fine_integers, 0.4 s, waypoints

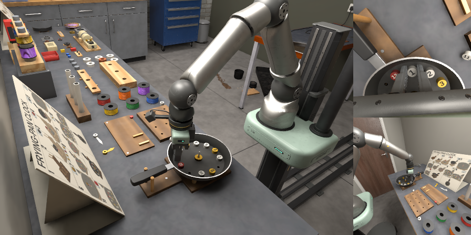R 572 19 55, 0 -1 -100, -49 -87 1, 18. Camera 915 482 600, -48 -67 -57, -84 54 6
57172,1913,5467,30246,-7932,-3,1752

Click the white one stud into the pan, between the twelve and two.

57191,1889,4894,30247,-7936,4,0
